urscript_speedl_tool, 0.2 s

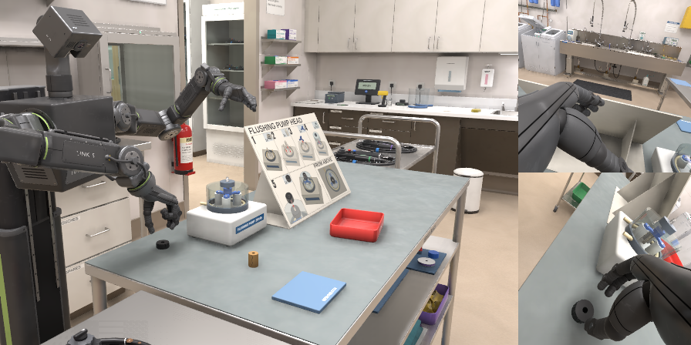R -230 392 1061, 0 100 0, 73 0 68, 37, tips 13 14 104, 20 64 105, 5 64 105, -8 34 56, -18 32 50. L -67 146 1468, 6 61 -79, -99 14 3, 81, tips 13 10 103, 18 -89 104, 3 -89 105, -11 -90 102, -24 -88 86. Base. Camera 1345, 0 24 97, 100 -1 0

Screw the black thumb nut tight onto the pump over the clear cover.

speedl(in_tool([-0.001, 0.006, 0.085, 0.00, 0.00, 0.00]), a=5) # right
rq_move(138) # right
set_thumb([0.000, 0.000, 0.000]) # right
set_index([0.000, 0.000, 0.000]) # right
set_middle([0.000, 0.000, 0.000]) # right
set_ring([0.000, 0.000, 0.000]) # right
set_little([0.000, 0.000, 0.000]) # right
speedl(in_tool([0.000, 0.000, 0.000, 0.00, 0.00, 0.00]), a=5) # left
rq_move(0) # left
set_thumb([0.000, 0.000, 0.000]) # left
set_index([0.000, 0.000, 0.000]) # left
set_middle([0.000, 0.000, 0.000]) # left
set_ring([0.000, 0.000, 0.000]) # left
set_little([0.000, 0.000, 0.000]) # left
set_base([0.000, 0.000, 0.00])
